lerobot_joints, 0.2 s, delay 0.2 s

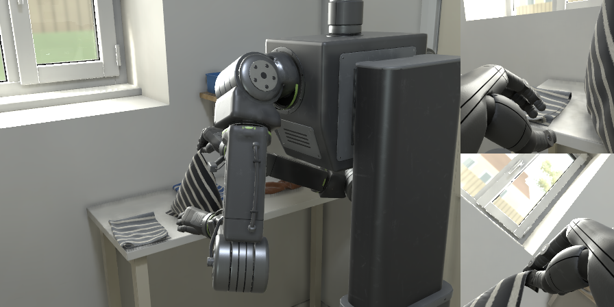R joints 15 0 -60 104 111 62 -112, 492 88 1052, 83 3 -56, 56 2 83, 0, tips 10 35 105, 17 40 105, 2 40 106, -10 38 102, -23 40 92. L joints -26 20 -25 114 -73 -36 130, 407 159 881, 72 -34 -61, -65 -64 -41, 24, tips 12 -21 104, 17 -57 105, 3 -58 105, -11 -57 102, -23 -59 92. Torso joints 825. Base. Camera -654 701 1420, 82 -50 -29, -53 -85 -3
{"right_j1.pos": 14.6, "right_j2.pos": -0.3, "right_j3.pos": -59.7, "right_j4.pos": 104.0, "right_j5.pos": 111.3, "right_j6.pos": 62.5, "right_j7.pos": -112.3, "right_grip.pos": 0, "right_thumb_x.pos": 10.2, "right_thumb_y.pos": 35.5, "right_thumb_z.pos": 104.6, "right_index_x.pos": 17.4, "right_index_y.pos": 40.2, "right_index_z.pos": 104.8, "right_middle_x.pos": 1.7, "right_middle_y.pos": 39.7, "right_middle_z.pos": 106.3, "right_ring_x.pos": -10.0, "right_ring_y.pos": 38.1, "right_ring_z.pos": 102.4, "right_little_x.pos": -22.7, "right_little_y.pos": 39.6, "right_little_z.pos": 91.8, "left_j1.pos": -25.9, "left_j2.pos": 20.2, "left_j3.pos": -24.6, "left_j4.pos": 113.7, "left_j5.pos": -72.6, "left_j6.pos": -36.4, "left_j7.pos": 129.9, "left_grip.pos": 29, "left_thumb_x.pos": 12.2, "left_thumb_y.pos": -21.1, "left_thumb_z.pos": 104.4, "left_index_x.pos": 17.4, "left_index_y.pos": -57.5, "left_index_z.pos": 105.2, "left_middle_x.pos": 3.2, "left_middle_y.pos": -57.5, "left_middle_z.pos": 105.4, "left_ring_x.pos": -10.9, "left_ring_y.pos": -57.3, "left_ring_z.pos": 101.9, "left_little_x.pos": -23.3, "left_little_y.pos": -59.3, "left_little_z.pos": 91.8, "t1.pos": 824.6, "forward.pos": 0.0, "left.pos": 0.0, "turn_left.pos": 0.0}

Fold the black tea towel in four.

{"right_j1.pos": 14.6, "right_j2.pos": -0.4, "right_j3.pos": -59.7, "right_j4.pos": 104.0, "right_j5.pos": 111.3, "right_j6.pos": 62.5, "right_j7.pos": -112.3, "right_grip.pos": 0, "right_thumb_x.pos": 15.4, "right_thumb_y.pos": 58.5, "right_thumb_z.pos": 93.9, "right_index_x.pos": 15.5, "right_index_y.pos": 26.7, "right_index_z.pos": 98.9, "right_middle_x.pos": 3.8, "right_middle_y.pos": 31.6, "right_middle_z.pos": 101.9, "right_ring_x.pos": -10.0, "right_ring_y.pos": 38.2, "right_ring_z.pos": 102.5, "right_little_x.pos": -22.7, "right_little_y.pos": 40.3, "right_little_z.pos": 91.8, "left_j1.pos": -25.9, "left_j2.pos": 20.2, "left_j3.pos": -24.6, "left_j4.pos": 113.7, "left_j5.pos": -72.6, "left_j6.pos": -36.4, "left_j7.pos": 130.0, "left_grip.pos": 30, "left_thumb_x.pos": 12.4, "left_thumb_y.pos": -21.3, "left_thumb_z.pos": 104.3, "left_index_x.pos": 17.3, "left_index_y.pos": -57.5, "left_index_z.pos": 105.1, "left_middle_x.pos": 3.3, "left_middle_y.pos": -57.5, "left_middle_z.pos": 105.3, "left_ring_x.pos": -10.9, "left_ring_y.pos": -57.3, "left_ring_z.pos": 101.9, "left_little_x.pos": -23.2, "left_little_y.pos": -59.4, "left_little_z.pos": 91.8, "t1.pos": 824.6, "forward.pos": -0.2, "left.pos": -0.1, "turn_left.pos": 0.0}
